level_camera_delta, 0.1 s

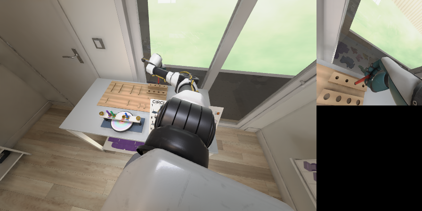R 4 576 760, 0 100 1, 35 -1 94, 1, tips 15 38 124, 24 58 126, 6 50 124, -10 41 57, -22 41 52. Base. Head -67 53. Camera 1549, 0 80 60, 100 0 0

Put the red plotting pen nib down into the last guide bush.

R448479491500509500499t502509497i498493498m500499499r499501499l500501499 B500500500 E500500
